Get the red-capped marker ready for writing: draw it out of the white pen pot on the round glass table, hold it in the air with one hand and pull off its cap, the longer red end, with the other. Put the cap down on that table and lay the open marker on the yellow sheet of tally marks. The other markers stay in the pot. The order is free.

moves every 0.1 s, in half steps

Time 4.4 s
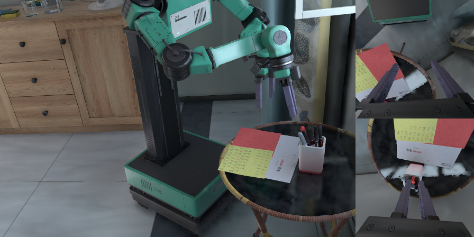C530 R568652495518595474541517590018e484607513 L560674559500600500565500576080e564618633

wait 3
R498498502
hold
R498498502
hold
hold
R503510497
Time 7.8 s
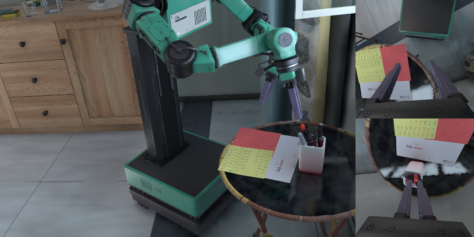C530 R571652493519595475541516590003e487605514 L556670553464593497542518589066e563619628

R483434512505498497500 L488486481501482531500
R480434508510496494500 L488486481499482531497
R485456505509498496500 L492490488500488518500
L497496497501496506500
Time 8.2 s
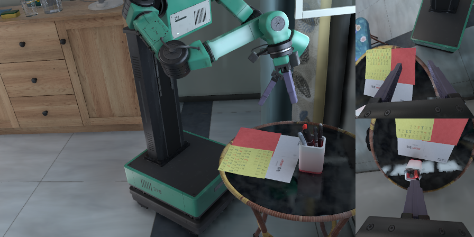C530 R568641495522595480540510591000e483604511 L554668549449586494529524593063e562619625

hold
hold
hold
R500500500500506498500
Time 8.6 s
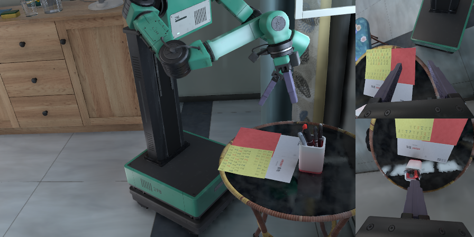C530 R568641495522595480541510591000e484603511 L554668549449586494529524593063e562619625

R502504498502516498510
R502508498504524499507
R505508497504530499500
R507510497505534497500
